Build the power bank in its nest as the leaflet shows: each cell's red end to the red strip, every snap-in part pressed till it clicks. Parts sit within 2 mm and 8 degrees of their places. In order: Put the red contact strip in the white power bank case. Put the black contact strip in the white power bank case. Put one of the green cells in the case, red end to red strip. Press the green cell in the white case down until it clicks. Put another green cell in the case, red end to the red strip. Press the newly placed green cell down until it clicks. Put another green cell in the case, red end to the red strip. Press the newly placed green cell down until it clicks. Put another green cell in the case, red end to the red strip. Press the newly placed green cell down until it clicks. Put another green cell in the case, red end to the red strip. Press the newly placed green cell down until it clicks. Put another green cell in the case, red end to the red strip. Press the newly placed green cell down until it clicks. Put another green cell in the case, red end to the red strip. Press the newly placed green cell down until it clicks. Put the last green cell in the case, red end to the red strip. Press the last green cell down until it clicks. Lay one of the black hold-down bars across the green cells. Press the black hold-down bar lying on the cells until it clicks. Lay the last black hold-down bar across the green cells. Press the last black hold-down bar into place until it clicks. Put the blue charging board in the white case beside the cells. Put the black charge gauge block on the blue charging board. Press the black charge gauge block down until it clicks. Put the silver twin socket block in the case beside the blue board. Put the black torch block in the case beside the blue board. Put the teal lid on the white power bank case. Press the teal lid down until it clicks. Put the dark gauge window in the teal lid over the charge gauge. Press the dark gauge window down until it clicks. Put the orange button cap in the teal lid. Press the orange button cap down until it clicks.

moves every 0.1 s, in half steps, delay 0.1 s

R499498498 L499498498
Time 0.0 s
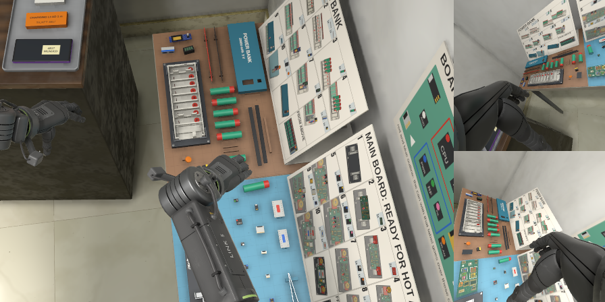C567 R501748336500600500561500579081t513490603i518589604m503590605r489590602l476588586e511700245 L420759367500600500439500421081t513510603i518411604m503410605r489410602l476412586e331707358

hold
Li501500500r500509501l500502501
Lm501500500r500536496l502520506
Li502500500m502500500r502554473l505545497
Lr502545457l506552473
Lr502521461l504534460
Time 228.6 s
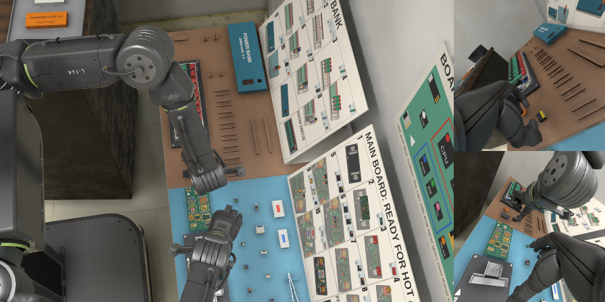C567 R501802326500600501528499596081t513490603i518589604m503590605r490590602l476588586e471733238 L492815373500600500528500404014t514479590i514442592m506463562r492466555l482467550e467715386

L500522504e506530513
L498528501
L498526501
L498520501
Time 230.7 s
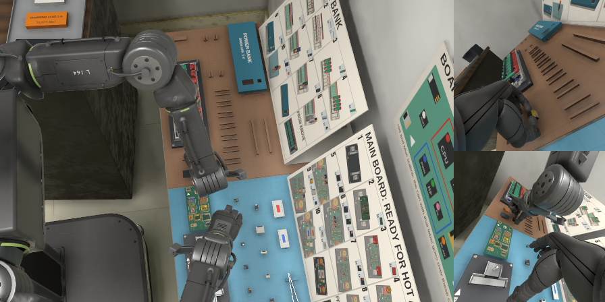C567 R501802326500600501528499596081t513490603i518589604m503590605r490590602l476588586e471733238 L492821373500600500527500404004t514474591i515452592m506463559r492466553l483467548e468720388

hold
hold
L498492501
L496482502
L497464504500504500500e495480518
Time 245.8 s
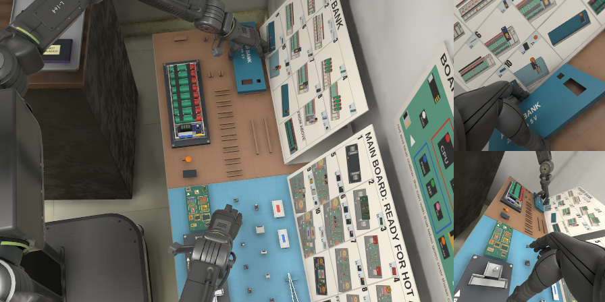C567 R501802326500600501528499596081t513490603i518589604m503590605r490590602l476588586e471733238 L520818455500600500401500487076t513505604i520415606m505418605r492467555l482467550e430738452

Lt500492501i499500500m500501500
Lt500486502i500503501m500504501r500499498l500500499
Lt500480501i500506501m500507500r500500497l500500498
Li500507502m500509500
Lm500510500r500500498l501500498
Lt500484501r500500498l501500498
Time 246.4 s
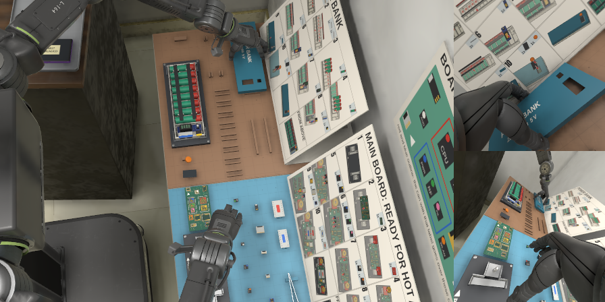C567 R501802326500600501528499596081t513490603i518589604m503590605r490590602l476588586e471733238 L520818455500600500401500486073t513501605i520415606m505417605r492467553l482467548e430738452

Lr500500498
Lr500500498l500500498
hold
Lr500500498l500500498
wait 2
L497494499
L497488499r500499499l500499499
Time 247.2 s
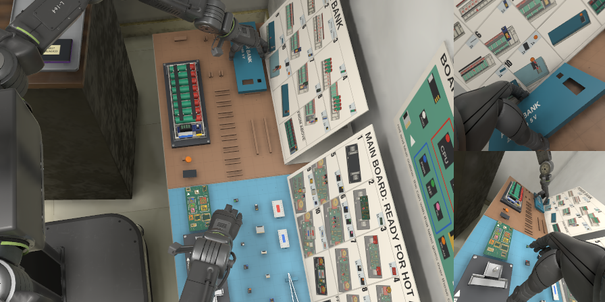C567 R501802326500600501528499596081t513490603i518589604m503590605r490590602l476588586e471733238 L520818455500600500401500486073t512502605i520415606m505418605r492467549l482467544e430738452

L496480497
L494476496e499486503
L494480496
Lr500499499l500499499
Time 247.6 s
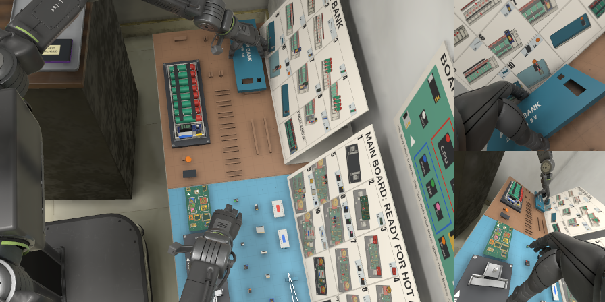C567 R501802326500600501528499596081t513490603i518589604m503590605r490590602l476588586e471733238 L519815455500600500401500487073t512502605i520416606m505418605r492466548l482466543e429736453

hold
hold
hold
L498474496r499499500
L493454495
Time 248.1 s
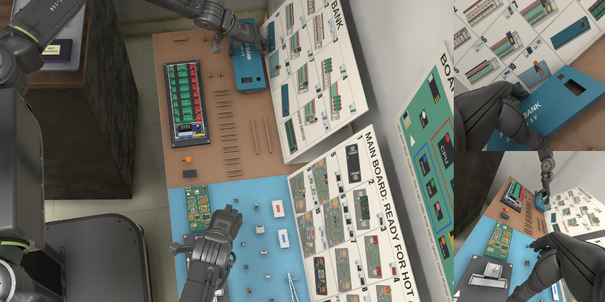C567 R501802326500600501528499596081t513490603i518589604m503590605r490590602l476588586e471733238 L519814455500600500401500487073t512502605i520416606m505418605r492465547l482465543e429736453

L476440478
L454442460
L427458435497500499500
L404476415
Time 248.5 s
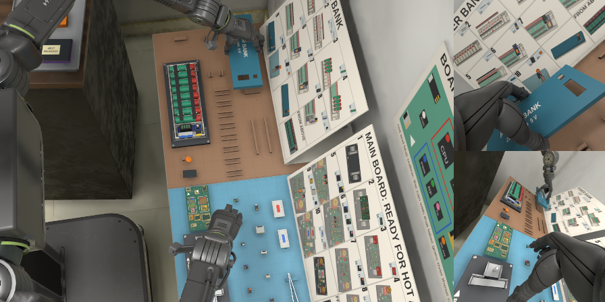C567 R501802326500600501528499596081t513490603i518589604m503590605r490590602l476588586e471733238 L514806450500600500401500486073t512502604i520416606m505418605r491464547l482465543e422732457

L388488401
L381494395496498500500e421506520
L380496393e425508518
L383498394e435510513
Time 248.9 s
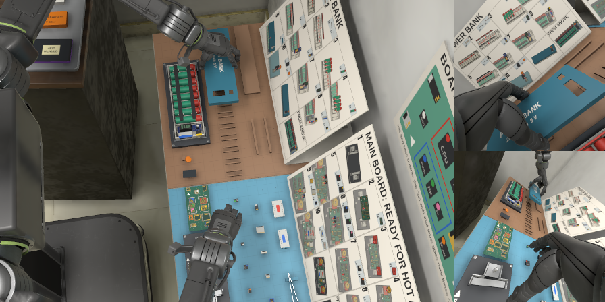C567 R501802326500600501528499596081t513490603i518589604m503590605r490590602l476588586e471733238 L498804437501600499401500486073t512502604i520416606m505418605r491464547l482465543e411732460

L394504404496500500500e449512509
L410512419
L437524443
L462534467
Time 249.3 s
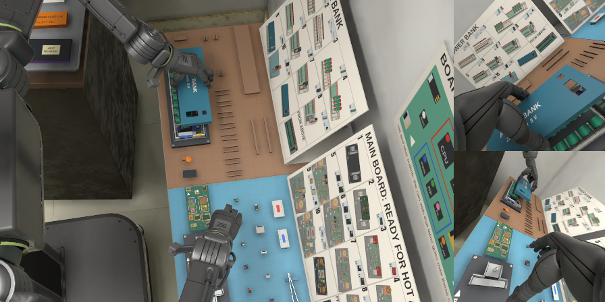C567 R501802326500600501528499596081t513490603i518589604m503590605r490590602l476588586e471733238 L482805423501600498401501485073t512502604i520416606m505418605r491464547l482465543e402734462

L483530484
hold
hold
hold
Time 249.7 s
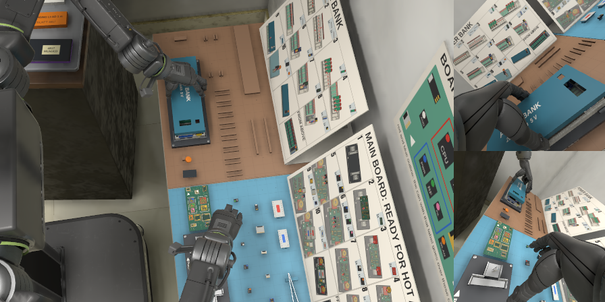C567 R501802326500600501528499596081t513490603i518589604m503590605r490590602l476588586e471733238 L479810420501600497401500485073t512502604i520416606m505418605r491464547l482465543e402735462

hold
L497498499
L497500499500498500500
L497504499
L497510499
L497516499
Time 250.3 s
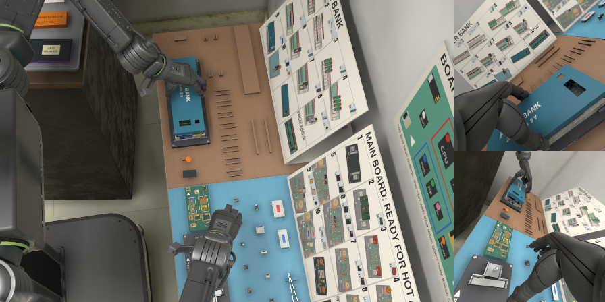C567 R501802326500600501528499596081t513490603i518589604m503590605r490590602l476588586e471733238 L479810420501600497401500485073t512502604i520416606m505418605r491464547l482465543e402735462

L497520499
hold
L499508498
Lt501484501i500507502
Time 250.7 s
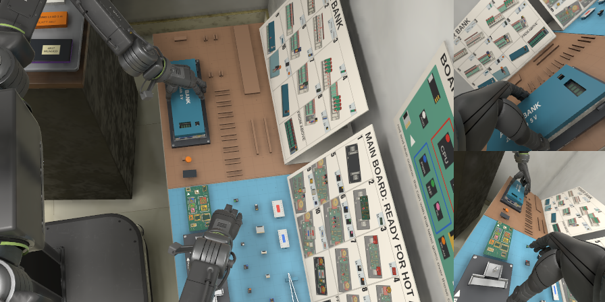C567 R501802326500600501528499596081t513490603i518589604m503590605r490590602l476588586e471733238 L479813420501600497401500485073t512502604i520416606m505418605r491464547l482465543e403736462

hold
hold
L497500499
L497500499501500497500
hold
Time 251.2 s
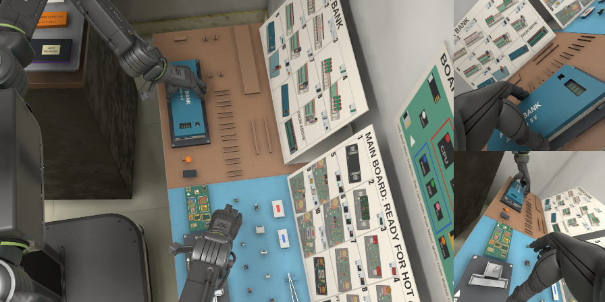C567 R501802326500600501528499596081t513490603i518589604m503590605r490590602l476588586e471733238 L479813420501600497401500485073t512502604i520416606m505418605r491464547l482465543e403736462

Lt501488501i499505501m500507500
Lt500496500i500502500m500502500
Lt500501500i500499500m500499500
Lt500501500m500499500
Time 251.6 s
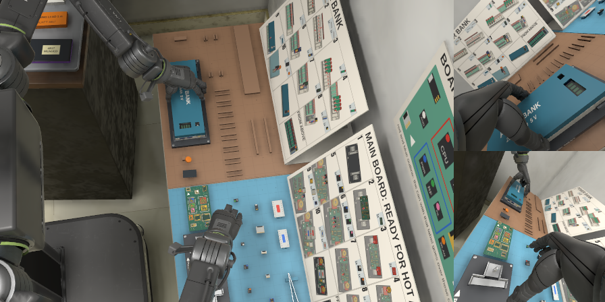C567 R501802326500600501528499596081t513490603i518589604m503590605r490590602l476588586e471733238 L479814420501600497401501485074t512503604i520416606m505417605r491464547l482465543e403737462

Lt500502500i500498499m500498500
Lt500502500m500498500
Lt500503500m500496500
Lt500504499i500499500m500496500r500500501l500500501
Li500498500r500501504l500502504
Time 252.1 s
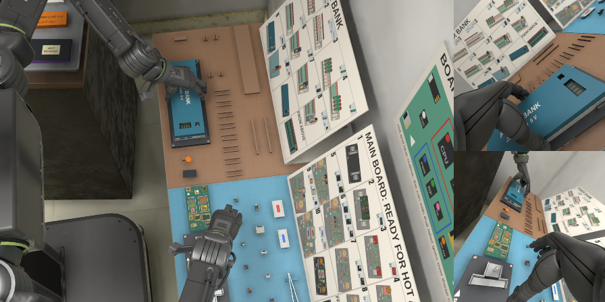C567 R501802326500600501528499596081t513490603i518589604m503590605r490590602l476588586e471733238 L479814420502600497401501485080t512507604i520414605m505414605r491464547l482465543e403737462

Li500498500r500501503l500501503
Lr500501505l501502505
Lr500501504
Lr500501504l501501503
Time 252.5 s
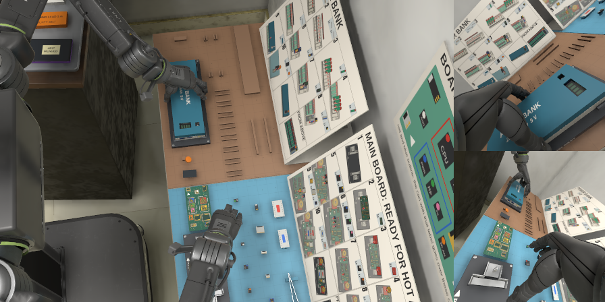C567 R501802326500600501528499596081t513490603i518589604m503590605r490590602l476588586e471733238 L479814420502600497401501485081t512509603i520412605m505412605r491465551l482467546e403737462

Lr500500502
Ll500500501
Lr500500501
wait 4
L499496498
L499478498
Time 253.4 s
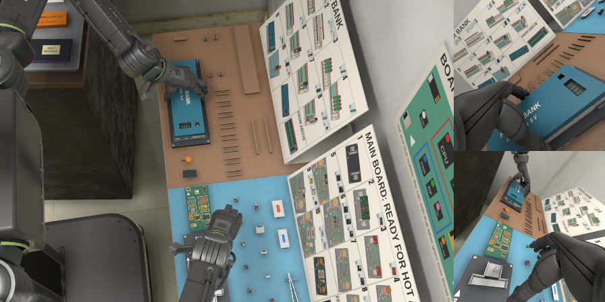C567 R501802326500600501528499596081t513490603i518589604m503590605r490590602l476588586e471733238 L479814420502600497401501485081t512509603i520412605m505412605r491466555l482468550e403737462

L499460498
L497462499
hold
L497490499
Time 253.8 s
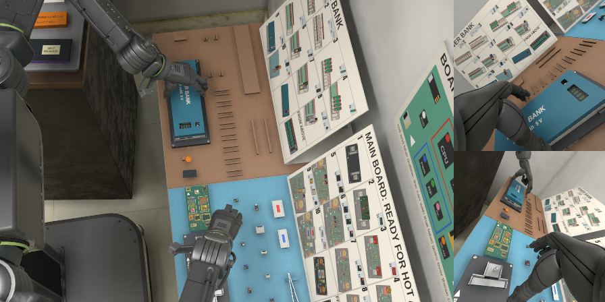C567 R501802326500600501528499596081t513490603i518589604m503590605r490590602l476588586e471733238 L479809420502600497401501485081t512509603i520412605m505412605r491466555l482468550e401736462

hold
hold
Lt501498501
Lt513494502i500494498m500497500r500500501
Lt539469498i501483491m500486497r500500514l500500505
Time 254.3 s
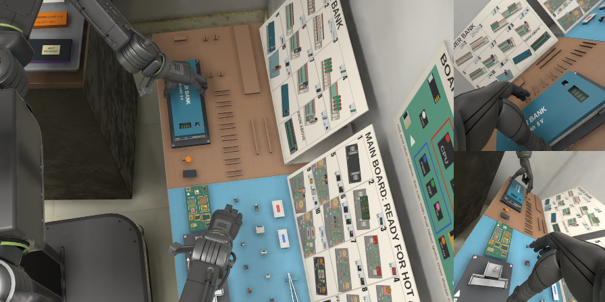C567 R501802326500600501528499596081t513490603i518589604m503590605r490590602l476588586e471733238 L479808420502600497401501485081t513509603i520411605m505411605r491466555l482468550e401735462

Lt550445484i501477486m499475493r497477541l497493526
Lt535427467i502472478m499468485r494434539l489464537
Lt501430461i501481484m499478488r494417514l482439522
Lm499488491r497436490l486440500
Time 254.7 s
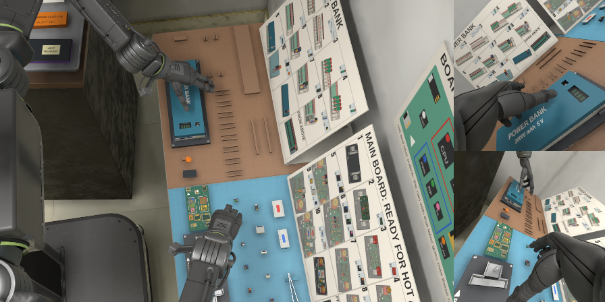C567 R501802326500600501528499596081t513490603i518589604m503590605r490590602l476588586e471733238 L479808420502600497401501485052t567448584i522386589m504382595r487428602l475451584e401735462

Lt482477487i500497497m499494494l494468491
Lt491495499i497508507m499502502r500492493l499489493
Lt495510507i492534522m499537516r500515509l501503502
Lt491523511i492561523m500576504r503559511l506530509
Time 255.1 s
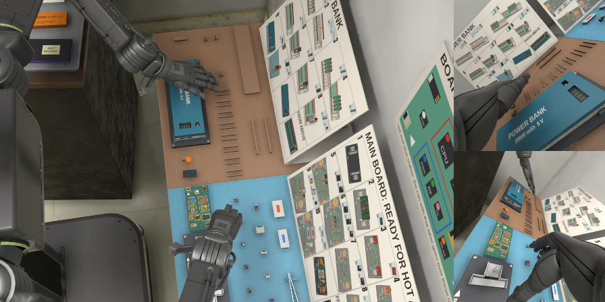C567 R501802326500600501528499596081t513490603i518589604m503590605r490590602l476588586e471733238 L479808420502600497401501485022t549415565i520385588m503376591r486383586l465404578e401735462

Lt482534507i496568513m502580473r506580483l513558494
Lt474537497i500546502m502550459r506564461l514556472
Lt479528494i501523497m502517469r504528459l505533465
Lt488515495i500508498l504509476
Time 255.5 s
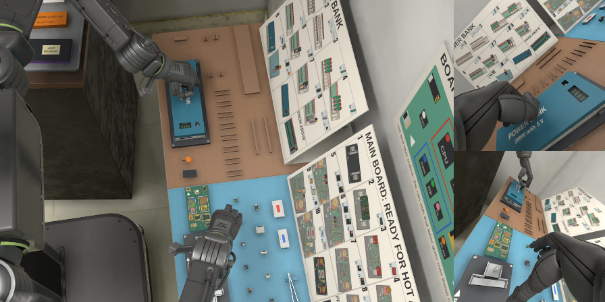C567 R501802326500600501528499596081t513490603i518589604m503590605r490590602l476588586e471733238 L479808420502600497401501485000t528451572i514455606m505462570r491465568l477465566e401735462

Lt494506497i500503499m500501496r500500493l503500492
L499500498t497502499l501500497
L500506500503500501500t498501499
L503514501506500504500t498501500
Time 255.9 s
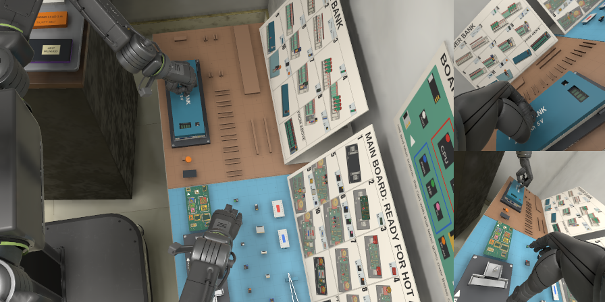C567 R501802326500600501528499596081t513490603i518589604m503590605r490590602l476588586e471733238 L479808420502600497401501485000t519462568i514459605m505463563r492466556l481467551e401735462

L503520501
L500522500
L499522498
L496526497
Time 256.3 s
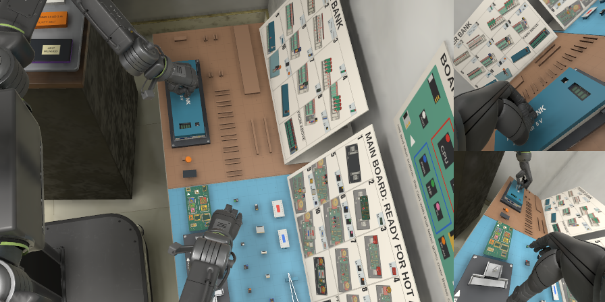C567 R501802326500600501528499596081t513490603i518589604m503590605r490590602l476588586e471733238 L480810420500600500401500485000t517462568i515461604m505463563r492466556l481467550e403736462

L495528498
L495526498
hold
Li499496502
Li499495502
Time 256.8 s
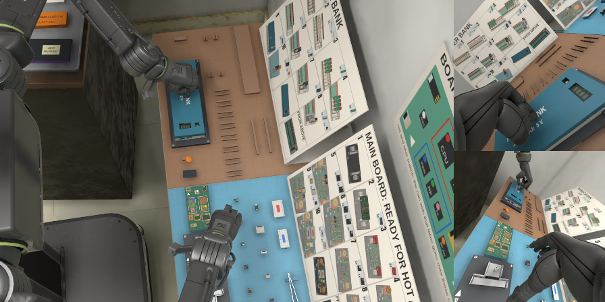C567 R501802326500600501528499596081t513490603i518589604m503590605r490590602l476588586e472733238 L480811420501600500401501485000t517463568i515463603m505463563r492466556l481467550e404736462

Li499494502
L492522497i499495502
L495506498
L495488498i499495502
L495468498i499493502
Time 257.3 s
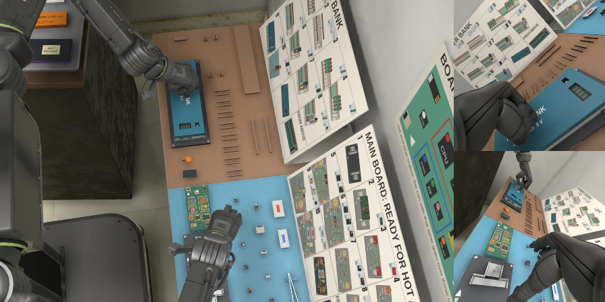C567 R501802326500600501528499596081t513490603i518589604m503590605r490590602l476588586e472733238 L480811420501600500401501485000t517463568i515462604m505463563r492466556l481467550e404736462

L496450497
L496452497i500499500e490484503
Li500501500
hold
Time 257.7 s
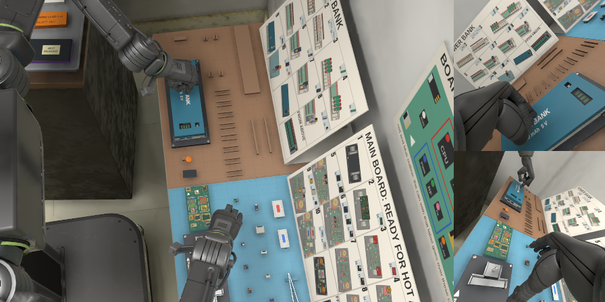C567 R501802326500600501528499596081t513490603i518589604m503590605r490590602l476588586e471733238 L480805420500600500401500485000t517463568i514459605m505463563r492466556l481467550e401735462

hold
hold
hold
hold
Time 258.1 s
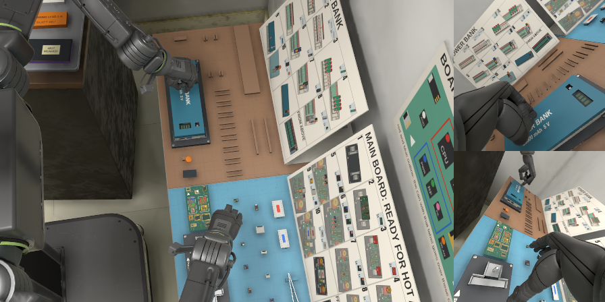C567 R501802326500600501528499596081t513490603i518589604m503590605r490590602l476588586e472733238 L480804420500600500401500485000t517463568i514460605m505463563r492466556l481467550e401734462

hold
Lt501500502i500498501
Lt500501512i499486503
Lt498515531i498469503
Lt495538534i498459500l501500500
Lt496544523
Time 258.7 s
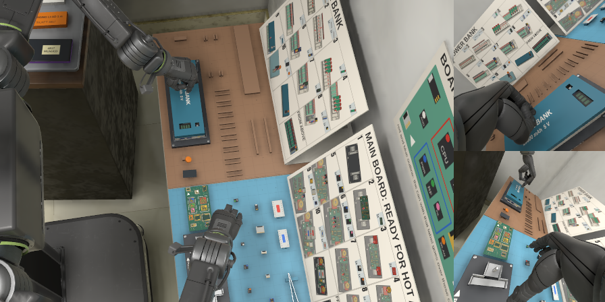C567 R501802326500600501528499596081t513490603i518589604m503590605r490590602l476588586e472733238 L480804420500600500401500485000t517464581i513448607m505463563r492466556l481467550e401734462

Li500482497
Lt499517499i500490497
Lt500507498
hold
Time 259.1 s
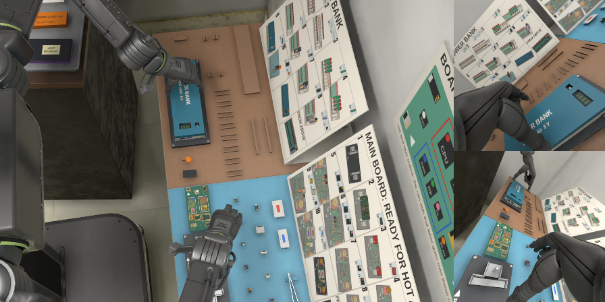C567 R501802326500600501528499596081t513490603i518589604m503590605r490590602l476588586e472733238 L480804420500600500401500485055t513507604i512415605m505463563r492466556l482467550e401734462

hold
L499500483t499497501i500502501
L502502462t500491499i500507498
L504506425501502502500t500486495i500512491
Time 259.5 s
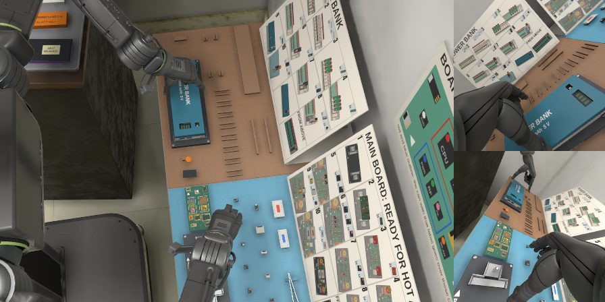C567 R501802326500600501528499596081t513490603i518589604m503590605r490590602l476588586e472733238 L480804420500600500401500485059t513510603i512414605m505463563r492466556l482467550e402734462

L508510392t500486488i500511488
L509512367t500488488i501510488e633502463
L511514351t500495497i500501500m500500499e649508446
L511514346498502501500t500496499i501504499m500500498r500500498l500500498e652514429
